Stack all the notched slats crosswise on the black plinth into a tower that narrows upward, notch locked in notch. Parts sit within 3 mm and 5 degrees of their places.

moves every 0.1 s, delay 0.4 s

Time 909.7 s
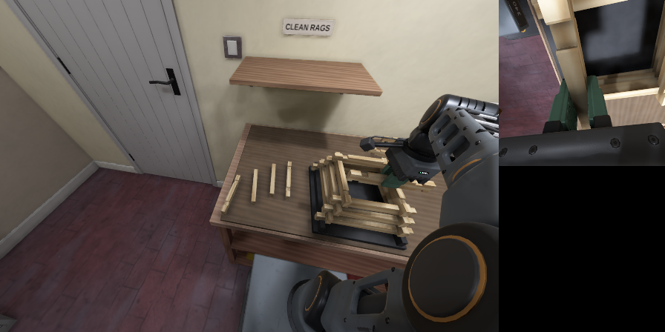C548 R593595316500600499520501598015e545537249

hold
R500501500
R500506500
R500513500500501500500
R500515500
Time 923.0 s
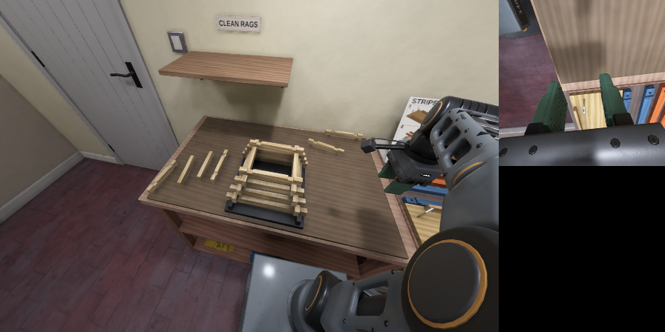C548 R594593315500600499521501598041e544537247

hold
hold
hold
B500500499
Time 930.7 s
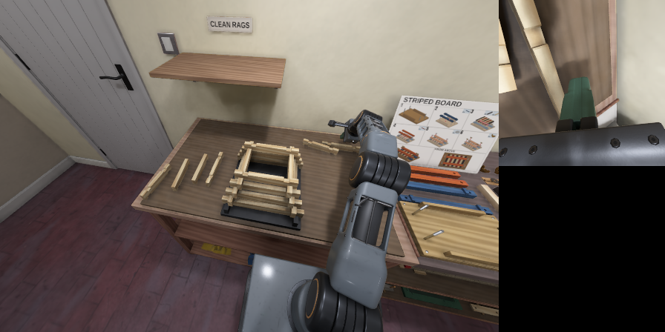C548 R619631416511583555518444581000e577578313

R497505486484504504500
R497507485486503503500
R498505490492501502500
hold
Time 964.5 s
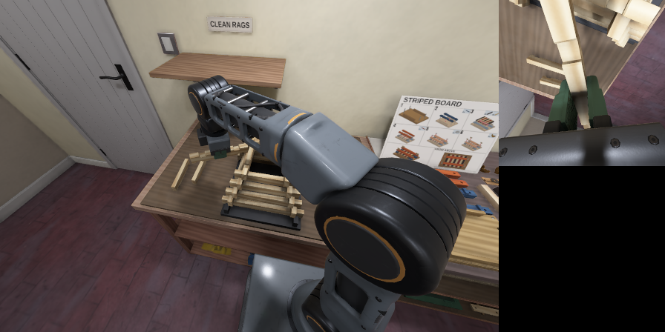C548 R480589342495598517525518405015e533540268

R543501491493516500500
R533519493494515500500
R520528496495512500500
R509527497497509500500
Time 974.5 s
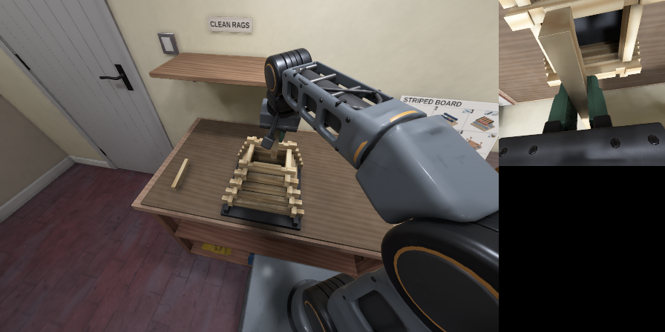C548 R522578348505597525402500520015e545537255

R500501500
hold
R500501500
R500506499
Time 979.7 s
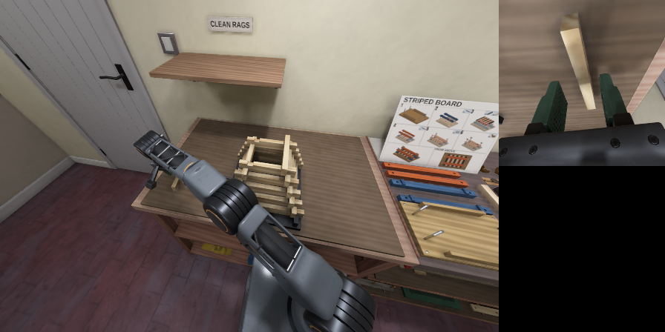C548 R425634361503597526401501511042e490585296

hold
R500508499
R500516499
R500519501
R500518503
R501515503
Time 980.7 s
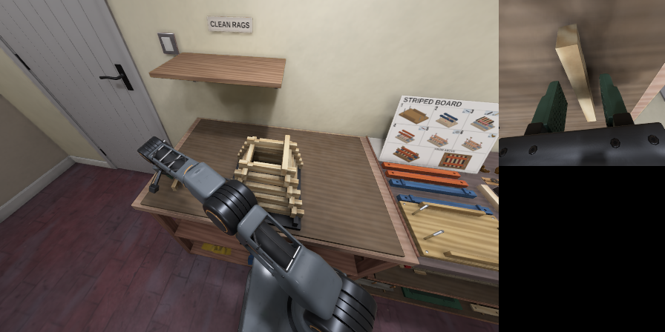C548 R424641362503597526401500511042e489587297

hold
hold
R500500500500500500460
R500500500500500500460
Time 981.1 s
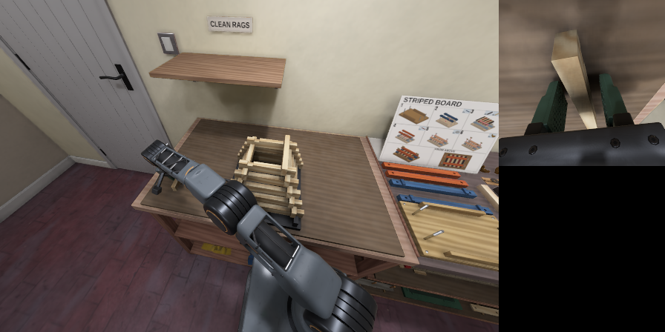C548 R425644363503597526401500511042e489588297

R500500500500500500460
R500500499500500500461
hold
hold
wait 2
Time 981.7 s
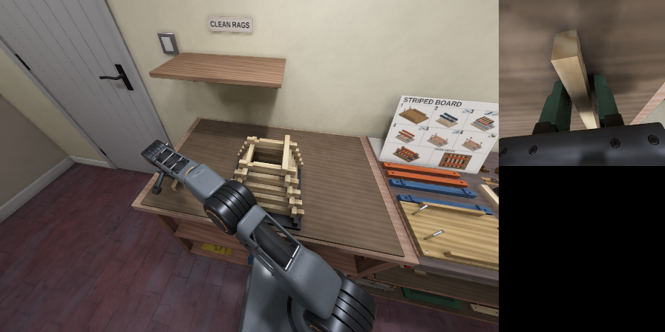C548 R425644363503597526401500511026e489588297

R500497500
R501486500
R504474500
R511463498
R520459496500501499500
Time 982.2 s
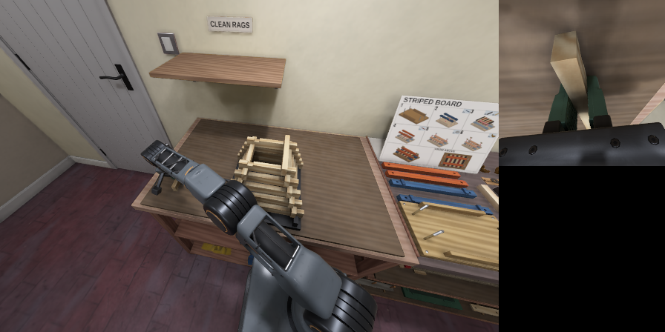C548 R425644362503597526401500511016e489588297

R531460494
R540466493500502500500
R544468492500502500500
R544469492500502500500
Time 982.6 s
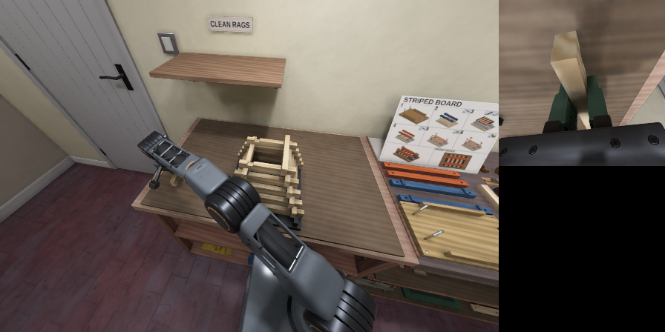C548 R427633362503597526401500511016e491583296

R544469492499502499500
R544469492499502499500
R543469492500502500500
R543469493500502500500
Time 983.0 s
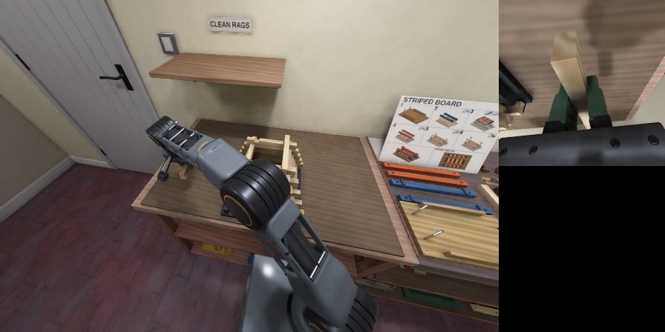C548 R444618359504596526401500513016e502563290

R544469493
R544470493500502499500
R544470492500502499500
R544470492499502499500
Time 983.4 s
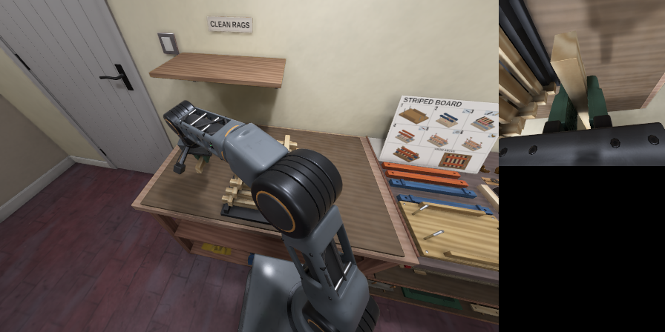C548 R462606355504596526401500516016e516550283

R544469493499502500500
R544471493500502500500
R542477493
R537487493500501499500
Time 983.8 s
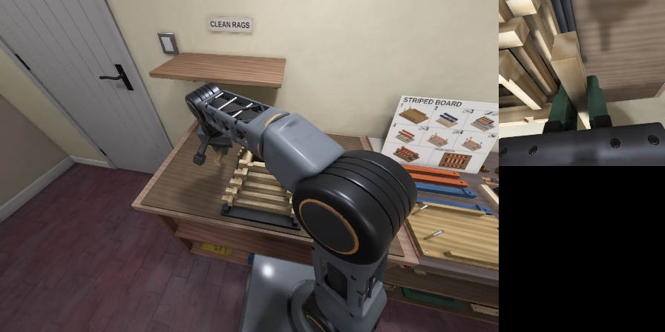C548 R480593352505596526402501518015e528542274

R525503496
R512516499
R503515500
R501506500
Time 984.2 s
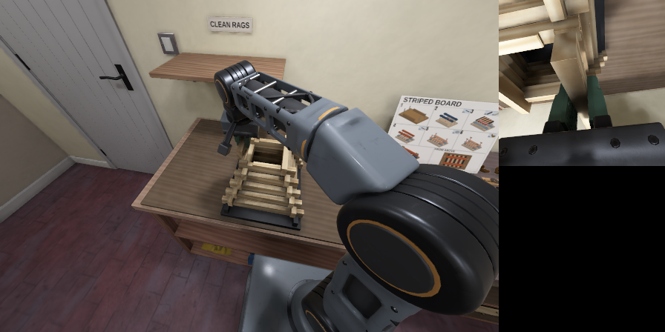C548 R498583349506597526402500520015e538538265

hold
hold
R500507501500501501500
R500513500
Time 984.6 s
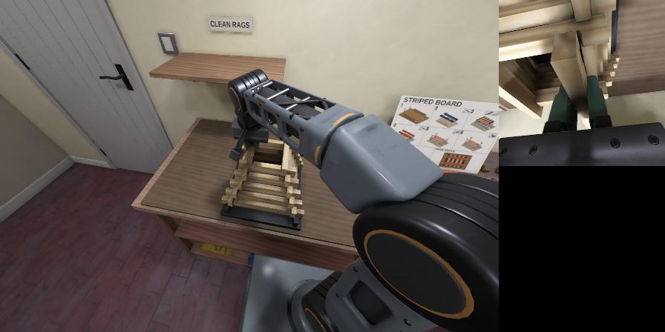C548 R503587348507597525402501521015e540538262

R500515500
R500513500
R500511500
R500509500
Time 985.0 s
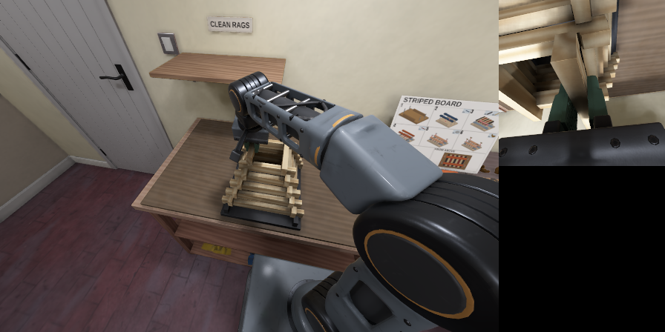C548 R503589348506597525402500521015e540538262

R500505500
hold
hold
R500500500500500500526
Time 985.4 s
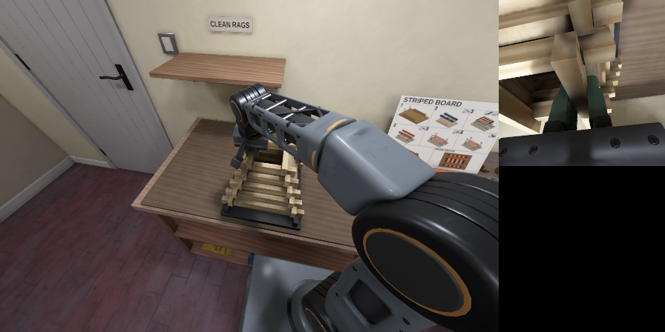C548 R503594348506597525402500522015e540538262

hold
hold
hold
hold
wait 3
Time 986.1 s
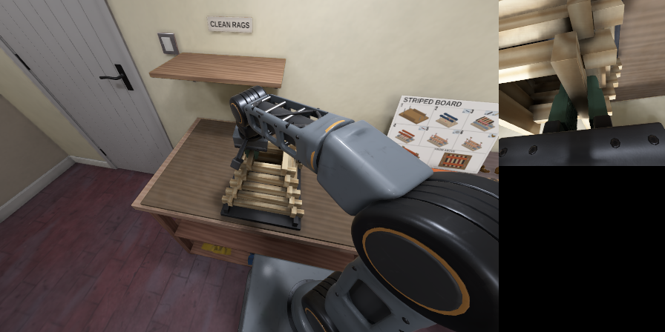C548 R503595348506597525402500521015e540538262

R501498500
R502487499
R505475496
R515469491
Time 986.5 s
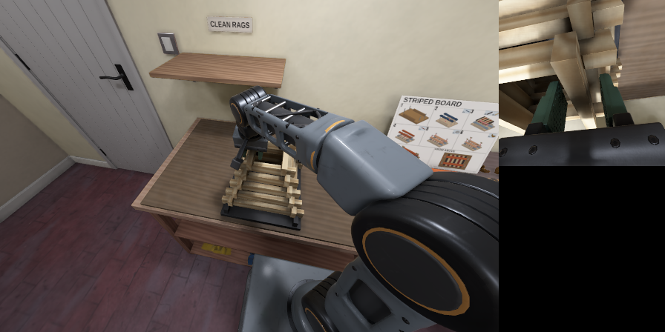C548 R503595348506597525402500521042e540538262

R527469485
R539477481
R545486478
R543491478
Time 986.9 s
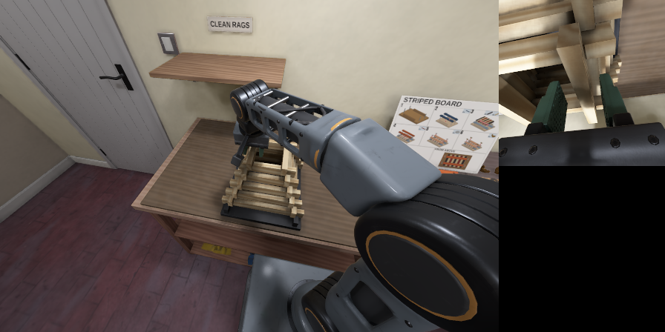C548 R504590348506597525402500521042e541537261

R538490479
R531491482
R524493485
R513496491
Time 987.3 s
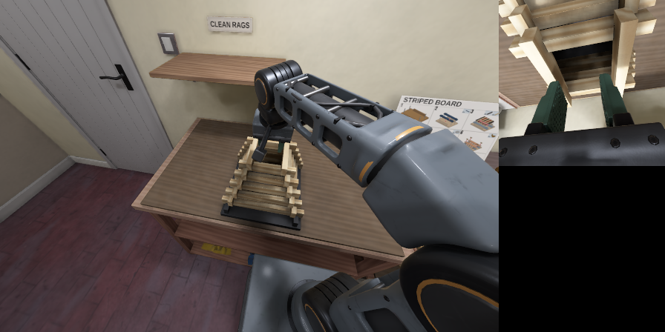C548 R518581340506597525402500521042e547537250

hold
hold
hold
B496500500
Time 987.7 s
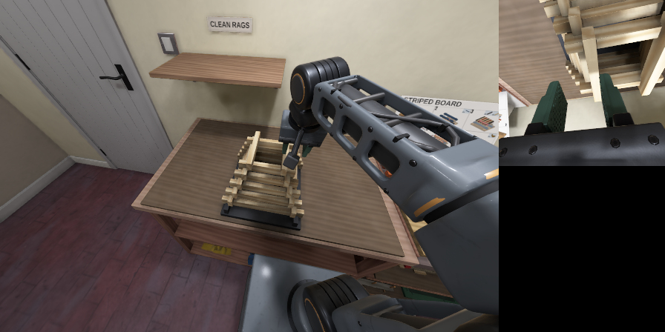C548 R532577332505597525402500521042e549538239

B483500500
R500500499 B468500500
B459500501
B462500501
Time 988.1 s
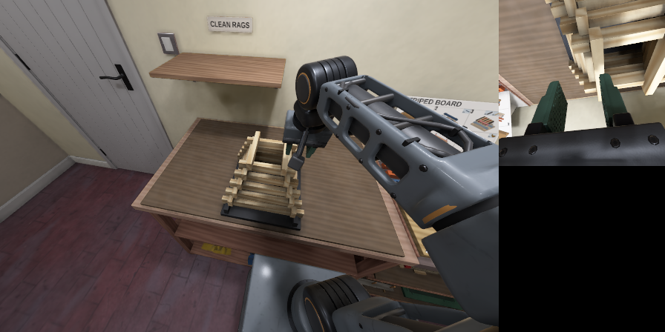C548 R533577332506597525402500522042e549538238

B474500501
hold
hold
hold
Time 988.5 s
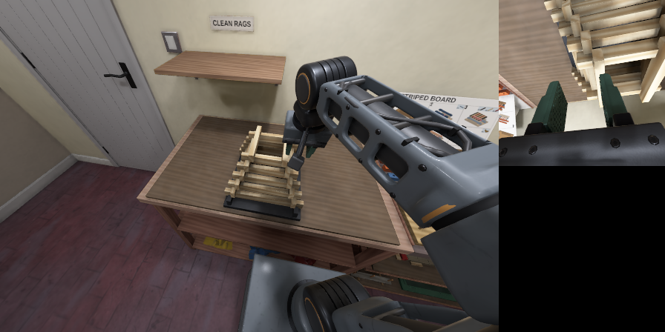C548 R533577332506597525402500522042e550538238

hold
hold
hold
hold
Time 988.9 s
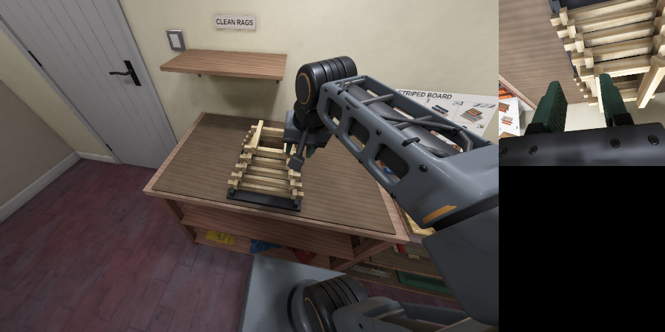C548 R533577332506597525402500522042e549538238

hold
hold
hold
hold
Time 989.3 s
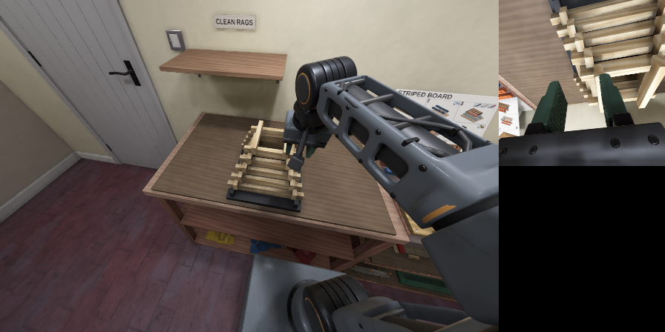C548 R533577332506597525402500522042e549538238

hold
hold
hold
hold
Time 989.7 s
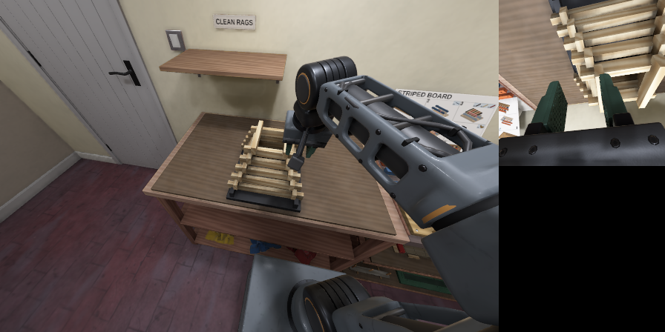C548 R533577332506597525402500522042e549538238

hold
hold
hold
hold
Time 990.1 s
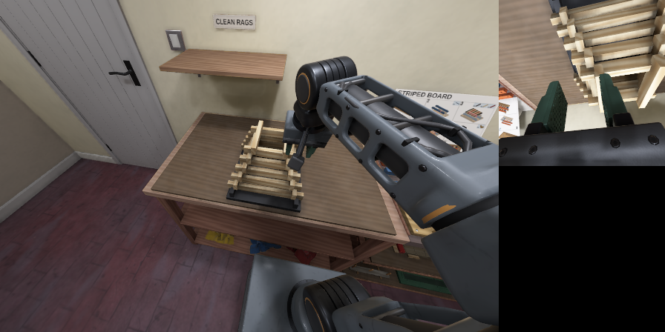C548 R533577332506597525402500522042e549538238

done
